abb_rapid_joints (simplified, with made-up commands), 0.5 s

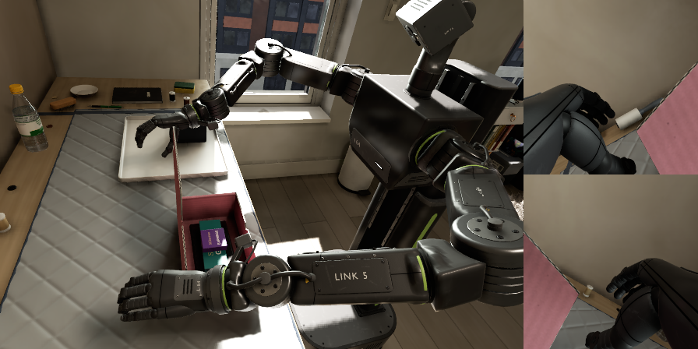R joints 99 38 -109 91 22 -35 101, 701 -115 178, 49 29 -82, 86 0 51, 53, tips 13 7 104, 18 73 106, 3 73 105, -11 72 102, -22 72 93. L joints 107 54 -124 79 43 -5 79, 711 307 178, 49 -31 -82, -86 1 -51, 53, tips 12 -6 105, 18 -72 105, 3 -72 105, -10 -73 102, -23 -74 92. Torso joints 638. Base. Camera 672 596 644, -29 -74 -60, -95 27 13
T_ROB_R: MoveAbsJ [98.6,38.2,-109.4,90.6,22.0,-35.0,101.3], v10, fine, tool0;
T_ROB_R: g_MoveTo 52.9;
T_ROB_R: Set_thumb [12.9,7.1,104.4];
T_ROB_R: Set_index [17.7,72.6,105.5];
T_ROB_R: Set_middle [3.5,72.5,105.3];
T_ROB_R: Set_ring [-10.9,72.4,102.3];
T_ROB_R: Set_little [-22.4,72.1,92.5];
T_ROB_L: MoveAbsJ [106.6,53.5,-123.8,78.8,42.6,-5.2,79.0], v10, fine, tool0;
T_ROB_L: g_MoveTo 53.4;
T_ROB_L: Set_thumb [12.4,-6.3,104.6];
T_ROB_L: Set_index [17.7,-72.5,105.3];
T_ROB_L: Set_middle [3.5,-72.1,105.3];
T_ROB_L: Set_ring [-10.4,-72.7,102.2];
T_ROB_L: Set_little [-22.7,-74.2,91.6];
Set_torso [637.5];
Set_base [0.0,0.0,0.0];

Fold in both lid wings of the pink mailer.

T_ROB_R: MoveAbsJ [98.1,36.3,-109.0,88.1,22.4,-34.8,101.0], v20, fine, tool0;
T_ROB_R: g_MoveTo 52.6;
T_ROB_R: Set_thumb [13.0,6.8,104.4];
T_ROB_R: Set_index [17.7,72.8,105.5];
T_ROB_R: Set_middle [3.4,71.8,105.3];
T_ROB_R: Set_ring [-10.9,72.3,102.3];
T_ROB_R: Set_little [-22.6,73.6,91.7];
T_ROB_L: MoveAbsJ [106.3,53.6,-123.3,78.8,42.4,-5.4,79.0], v10, fine, tool0;
T_ROB_L: Set_thumb [12.9,-6.8,104.7];
T_ROB_L: Set_index [17.7,-72.6,105.3];
T_ROB_L: Set_middle [3.4,-72.0,105.3];
T_ROB_L: Set_ring [-10.4,-72.5,102.2];
Set_base [0.1,-0.1,0.0];
